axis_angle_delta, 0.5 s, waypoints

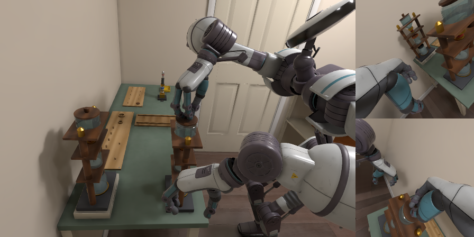R 642 240 363, 0 0 -100, 81 59 0, 2, tips 21 48 152, 34 65 154, 9 75 154. L 645 470 196, 1 1 -100, -97 25 0, 66, tips 21 -15 154, 34 -101 155, 9 -101 154. Base. Camera 745 845 679, -10 -87 -49, -99 7 8

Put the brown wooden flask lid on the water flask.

right position: 0.1 0.0 -1.3; gripper: 0.0; thumb: -0.1 0.6 -0.2; index: 0.0 -0.1 -0.1; middle: 0.0 -0.5 -0.2
left position: 0.0 0.0 0.1; gripper: 6.6; thumb: 0.0 0.1 0.0; index: 0.0 0.0 0.0; middle: 0.0 0.0 0.0
base: 0.0 0.0 0.0
